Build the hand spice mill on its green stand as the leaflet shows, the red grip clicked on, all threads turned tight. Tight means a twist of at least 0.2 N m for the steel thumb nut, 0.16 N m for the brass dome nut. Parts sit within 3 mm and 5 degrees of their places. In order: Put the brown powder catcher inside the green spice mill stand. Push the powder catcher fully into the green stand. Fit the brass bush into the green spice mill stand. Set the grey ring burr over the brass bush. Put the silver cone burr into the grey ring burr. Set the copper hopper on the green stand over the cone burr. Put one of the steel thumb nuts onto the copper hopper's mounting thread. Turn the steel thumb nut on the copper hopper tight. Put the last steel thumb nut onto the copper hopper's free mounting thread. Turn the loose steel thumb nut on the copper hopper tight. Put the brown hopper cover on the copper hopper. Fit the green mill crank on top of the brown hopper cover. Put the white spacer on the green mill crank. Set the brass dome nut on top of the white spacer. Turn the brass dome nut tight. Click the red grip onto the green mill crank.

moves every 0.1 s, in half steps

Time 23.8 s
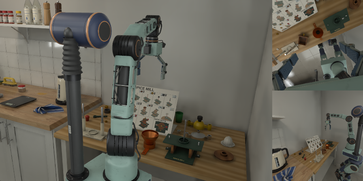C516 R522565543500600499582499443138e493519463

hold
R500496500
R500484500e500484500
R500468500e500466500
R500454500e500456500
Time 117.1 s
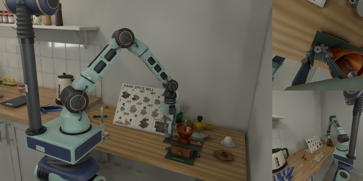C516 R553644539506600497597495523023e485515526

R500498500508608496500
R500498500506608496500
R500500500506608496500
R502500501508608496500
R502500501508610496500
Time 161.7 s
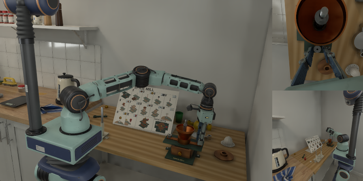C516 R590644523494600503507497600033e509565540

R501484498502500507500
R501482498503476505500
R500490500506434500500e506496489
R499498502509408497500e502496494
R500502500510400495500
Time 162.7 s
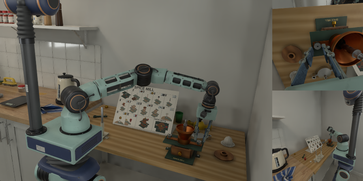C516 R591641525491600505401491514032e511561535

R493500489508398496500
R494502479509398497500e502496492
R501500498512394495500
R501502504510394495500
R499500502510398495500
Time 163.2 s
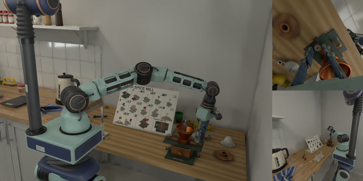C516 R590642523490599504426496433033e511559534

R501500498510396495500
R500500500510398495500e500492494
R499500502508420496500
R500498500503460497500
hold
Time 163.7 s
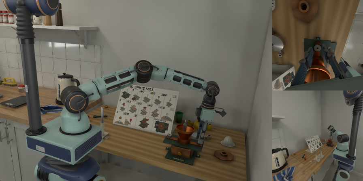C516 R591641523491599504493504400033e511556532

hold
hold
R499512502499500497500
R499522502497500495467
R497516501
hold
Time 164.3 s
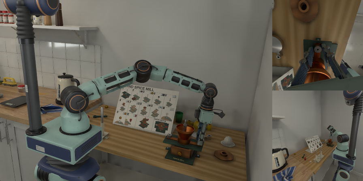C516 R590644523493600503493503400027e510556534

R500500500
hold
hold
R499500502498506499500
R499500502497538501500
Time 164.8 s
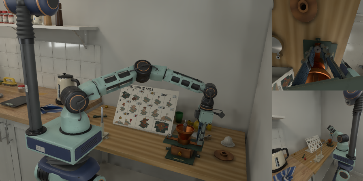C516 R590644523493600503491502400023e510556535

R500500500496572501500
R500500500495586503500
R500500500494588504500e499516510
R500500500494590504500
R500500500492588504500
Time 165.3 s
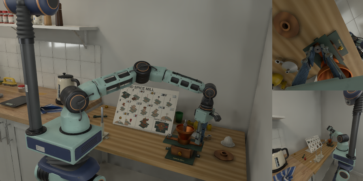C516 R590644523494600504425498434023e510558537

R500500500492590504500
R500500500494588504500
R500500500494578504500e503516505
R500498500494570504500
R500498500494564504500
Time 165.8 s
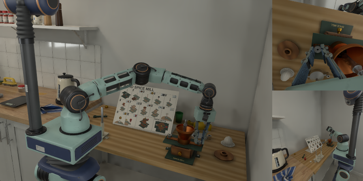C516 R590645523494600503400494506023e509560539

R500498500496564505500
R500498500497566503500
R500498500497562503500e501512503
R500500500497540501500
R500500500499516502500
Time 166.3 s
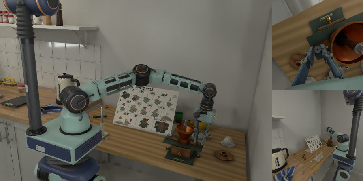C516 R590644523494600503416493554025e509562540

hold
hold
R500500500500500500510
R500500500500500500508
hold
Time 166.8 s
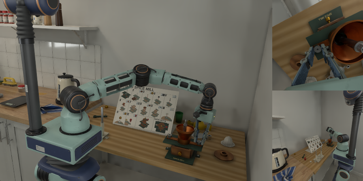C516 R590644523494600503417493555031e509563539

hold
R498500499
hold
hold
R498498499502480501500
R498498499504456501500
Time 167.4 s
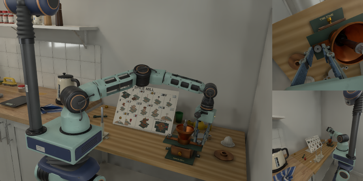C516 R591644523493600503412492547032e510563539

R496498499508432502500
R496496499510412501500
R494494492509402499500e504492489
R494492481509398497500e502494492
R496492486514406496500
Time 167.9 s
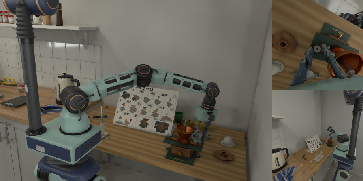C516 R590643523489599504407491465033e512562535

R500492500512418495500
R501464503508428496500
R500430500506434496500
R502416501506442496500
R506422500505450497500
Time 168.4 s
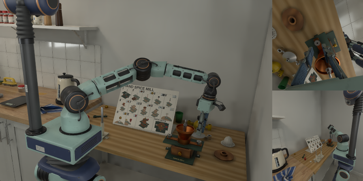C516 R590628523491599504445499416033e510553532

R525454500502458492500
R546492500502464486517
R568534503500462479500
R587564503498456474526e527558481
R598582502498450468500e528566484
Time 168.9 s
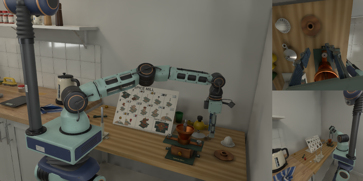C516 R607633524506600503483504402060e515558526

R602588502497448463500
R592584502495454463500
R575580501494462467500
R547566503497478478500
R523548501499490489500
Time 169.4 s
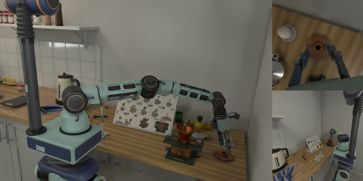C516 R626654524529596506518500402060e519573522

R508524501
hold
R500502500
hold
R500502500
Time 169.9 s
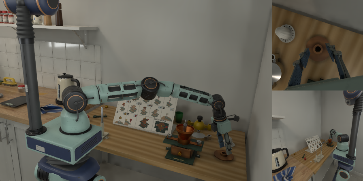C516 R627656524530595506518500402060e519575522

R499514502
R499526502
R499530502
R499522502501500498500
R497512501
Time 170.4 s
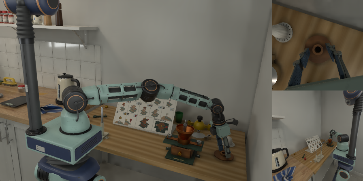C516 R626662524530595506518500402060e519577522

hold
R500500500
hold
R500500500500500500460
R500500500500500500460
R500500500500500500460
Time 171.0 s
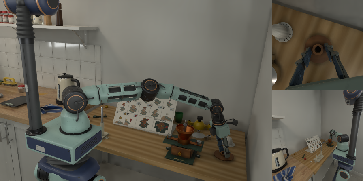C516 R626662525531595506518500402043e519577523

R500500500500500500460
R500500500500500500463
hold
hold
hold
R500482500
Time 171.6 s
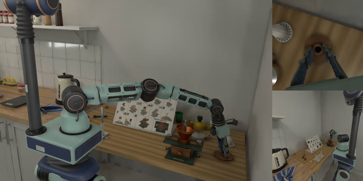C516 R626662524530595506518500402036e519577523

R500460500
R493438502499500502500
R487424502498498506500
R475408505497496510500
R463398503496494511500e488446511
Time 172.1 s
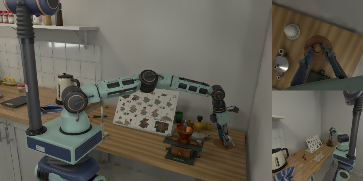C516 R623645525527596506520500402036e517566524

R454392504499492510500
R448394504499492508500
R449408502498494506500
R453424502499494504500
R466448500
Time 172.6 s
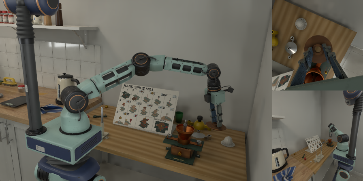C516 R610617526522597506526501404036e508546530

R477466499499496502500
R488484498
hold
hold
hold
B500502500
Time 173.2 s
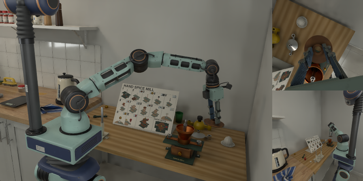C516 R608614526521598506528501404036e506542531

B501509502
B501517504
B501522504
B502523504
B502517503
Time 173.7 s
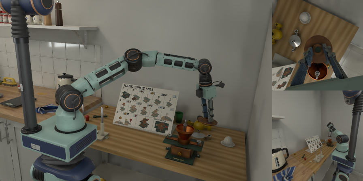C516 R599614532521598507529500404036e497542536

hold
hold
R503502497502500501500
hold
hold
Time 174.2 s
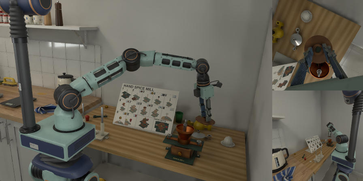C516 R598614533521598507529501404036e496542537

hold
hold
R482482496499498502500
R460464493499494504500
R431452492497492501500
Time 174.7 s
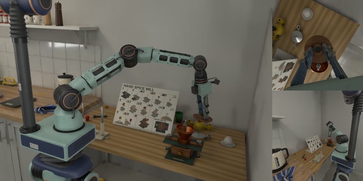C516 R592609532520598507532501405036e493538538

R409456489498492499500
R404472492502492492500
R414496493507496485500e403422513
R441530494506498489500
R467556498502498494500
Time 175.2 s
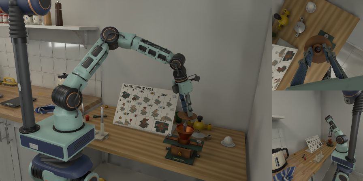C516 R571608530529595513536501407036e470517542

R491558501
R498546499
R499524497500502500500
hold
hold
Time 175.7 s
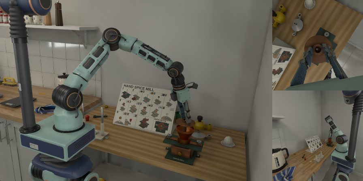C516 R570616530529595512536501407036e471518543

R501500503
R501502503
R501510503
R501518504
R501518503
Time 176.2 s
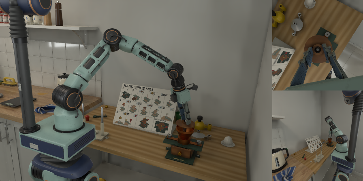C516 R571619531529595512536501407036e472519544

R499512502
R498514499
R500518500
R501520498
R500520500
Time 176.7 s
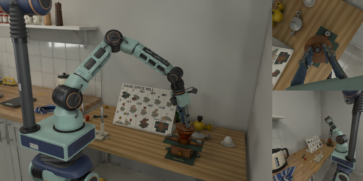C516 R571624531529595512536501407036e473520544

R498512499
hold
hold
R500500500500500500514
hold
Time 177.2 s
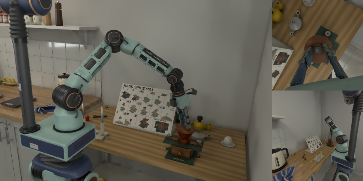C516 R571625531529595512536501407043e474521544

hold
hold
hold
hold
R500474500e492496506
R499448502
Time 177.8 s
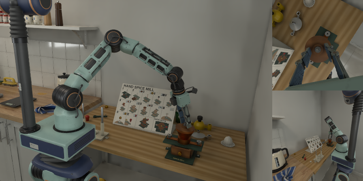C516 R571621531529595512536501407050e473520544

R494434504499500502500
R484438510
R460452527499502504500
R432470547498502508500
R411490561495504509500e426478527
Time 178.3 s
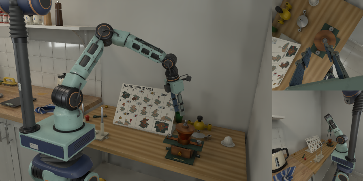C516 R560608539526596511535501406050e462513545

R397504570495504509497e417482530
R391512576496504511500e416484525
R391516576496504511497e423490523
R396522575496504511500e426494522
R395526577497504510500e431500520
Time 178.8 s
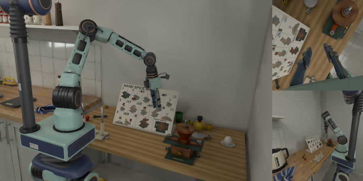C516 R531612559518598506531500405045e439509552

R397528578497504510500e432504520
R401528577497502510495e439508520
R401532579499502508500e441512521
R402534582499504508497e441516521
R402536582499504508500e445520522
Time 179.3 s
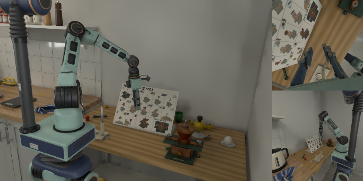C516 R504620582512599504527500404038e421512557

R407536579499504508500e449522521
R406536581500504506500e449526521
R406536583498504506500e451530522
R408538584500504506500e453532523
R408538584500504506500
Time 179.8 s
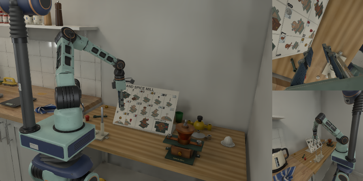C516 R478631604507600502523500403038e406520564

R410538584501504504500
R411540585501506504500
R411542587500506506500e464550528
R415542586500506506500e467554529
R413544587501506504500e472556529
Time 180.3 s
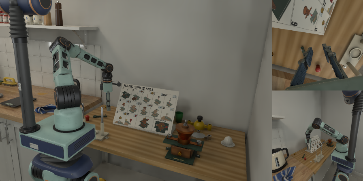C516 R454642628503600500518500402038e396533572

R416546584501506504500e479556527
R427548575501504504500e488556525
R440550562501504504500
R461544542501504503500
R482532524
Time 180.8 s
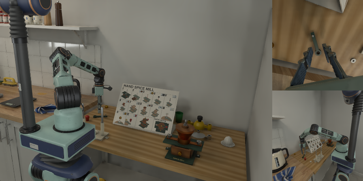C516 R438655645500600499514499401038e392548578

R492518510
hold
hold
hold
hold
hold
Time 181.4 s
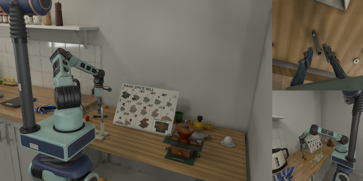C516 R437656646500600500514500401038e392550579

R500520500
R500540500
R500546500
R501536503
R502520501
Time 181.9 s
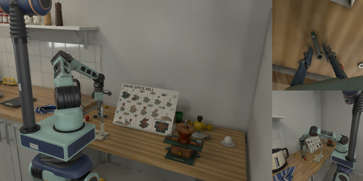C516 R437665646500600500514499401038e393554581

R500506500
R498502499500500500497
R498502499500500500462
hold
hold
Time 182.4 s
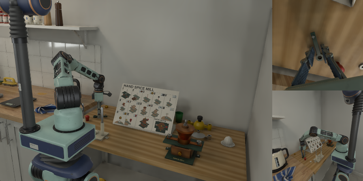C516 R437665646500600500514500401020e393554581

hold
hold
hold
hold
hold
R502478501e495492496
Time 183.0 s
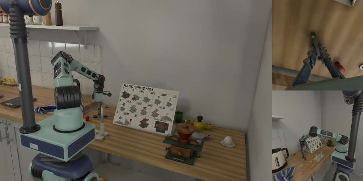C516 R437665646500600500514500401013e393554581

R504454495e493476489
R510436476e492454479
R522428452e493436468
R534422429499500502500e498424460
R547424412e506422456
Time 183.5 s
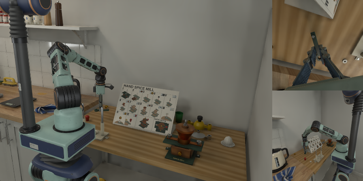C516 R441649636500600501514501401013e391540574

R558432405e514424456
R567438404497500501500e521432461
R575446411497498501500e531444468
R587452415e540452473
R597456420498498499500e550462483
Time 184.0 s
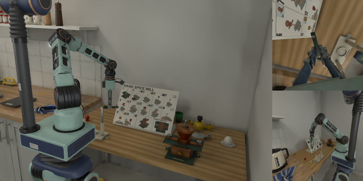C516 R463631608498600501514501401013e399522563

R600462425500498500500e554470490
R605468429e558478496
R608470432498502499500e563486500
R612472433499504497500e569492501
R611472435501506498500e570496504
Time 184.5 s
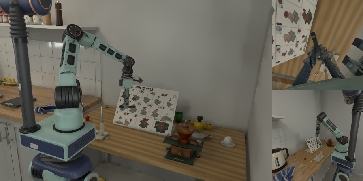C516 R492622589498600501513501401013e416516562

R610474435501510498500e572500504
R610474433499512497500e574506505
R608476432499514497500e575510503
R609476430501516498500e579514503
R608478432501518498500
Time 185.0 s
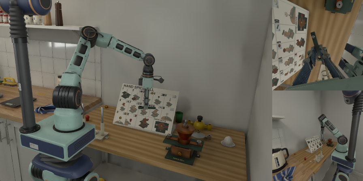C516 R522616570499600502500502400013e437518563

R607480430499518497500
R608480428499520497500
R604482426501520498500e587528486
R604484425501522498500
R604486425501522498500
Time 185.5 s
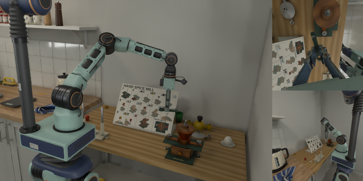C516 R548611552499600501483501402013e463525559

R606488421499522497500
R602492424501522496500e592544456
R594500430501522496500
R579508439501518498500
R555516459501512498500
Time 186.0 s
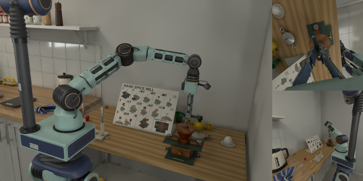C516 R576611530500600501462501407013e488537545

R533520475499508497500
R513514492
hold
R499498502
hold
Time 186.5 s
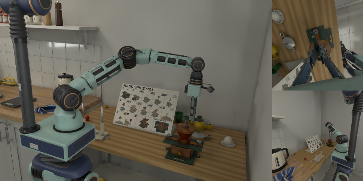C516 R579613528501600500460501408013e491540543

hold
R499500502500494500500
R499498502502488501500
R501498503502486501500
R501498503500490500500
